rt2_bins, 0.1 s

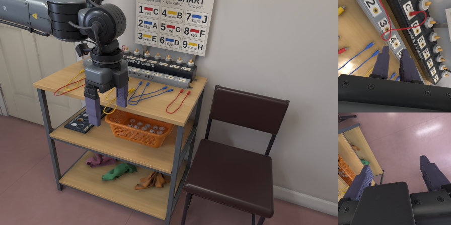R 524 -105 233, 0 0 -100, 0 -100 0, 94. L 64 470 189, -2 53 -85, 54 72 44, 24. Base. Camera 869 -522 564, -34 78 -52, 89 45 9

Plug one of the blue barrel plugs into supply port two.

0 128 128 128 128 128 128 0 130 120 120 137 148 111 132 128 128 128
